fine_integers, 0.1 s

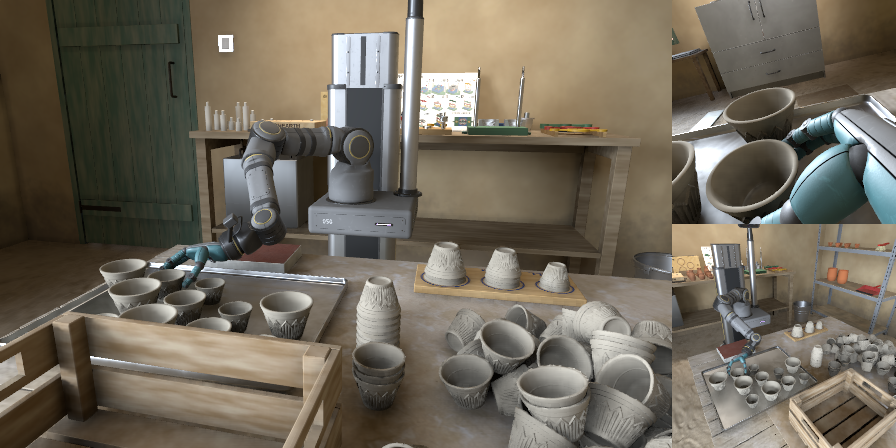R 602 -258 40, 78 -33 -53, -39 -92 0, 68, tips 13 -1 104, 18 79 105, 4 79 106. Base. Camera 1384 247 379, -95 -21 -25, -22 98 0
60193,-25849,4023,25407,-5144,14116,6795,1285,-111,10439,1779,7938,10546,359,7950,10568,0,0,0

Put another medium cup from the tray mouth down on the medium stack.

61486,-26359,2986,25417,-5116,14129,6783,1282,-102,10517,1771,7895,10540,363,7968,10568,1,2,1
